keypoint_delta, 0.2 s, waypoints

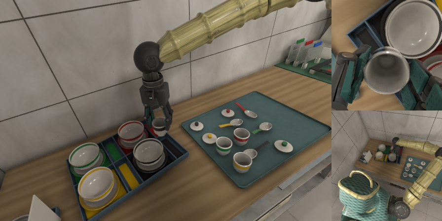R -65 395 470, -1 100 0, -96 -1 27, 53. Base. Camera 559, -6 59 80, 99 11 0

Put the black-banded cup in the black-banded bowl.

R449519460491501508505500488 B501500500
